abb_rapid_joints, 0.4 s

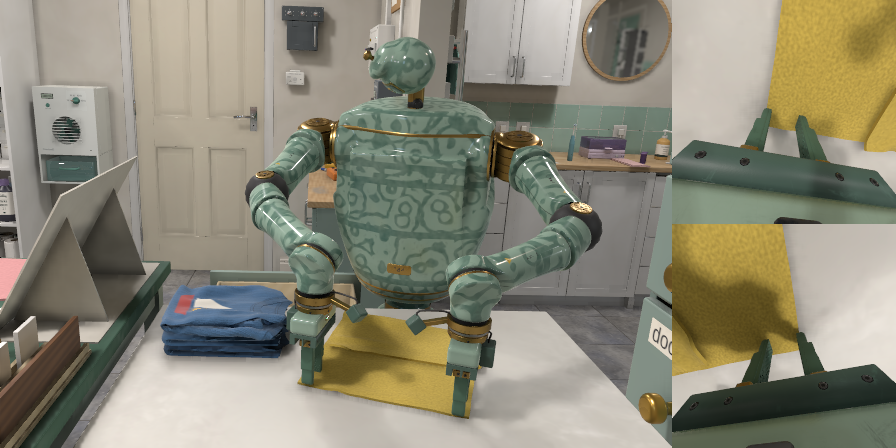R joints 86 6 -90 52 108 -97 -14, 601 -57 820, 1 -1 -100, 100 2 1, 35. L joints 82 28 -83 66 108 -100 -21, 596 203 817, -2 -1 -100, -100 0 2, 35. Torso joints 278. Base. Camera 1472 258 1346, -92 -29 -26, -31 95 3
T_ROB_R: MoveAbsJ [86.0,5.8,-89.8,52.4,108.4,-96.6,-14.3], vmax, fine, tool0;
T_ROB_R: g_MoveTo 35.3;
T_ROB_L: MoveAbsJ [82.3,27.6,-83.4,66.2,107.9,-99.6,-20.8], vmax, fine, tool0;
T_ROB_L: g_MoveTo 35.1;
Set_torso [277.7];
Set_base [0.0,0.0,0.0];

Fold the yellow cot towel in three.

T_ROB_R: MoveAbsJ [85.4,5.3,-89.7,51.2,107.9,-96.1,-15.2], vmax, fine, tool0;
T_ROB_R: g_MoveTo 32.7;
T_ROB_L: MoveAbsJ [81.9,27.3,-83.3,65.6,107.5,-99.2,-21.3], vmax, fine, tool0;
T_ROB_L: g_MoveTo 27.5;
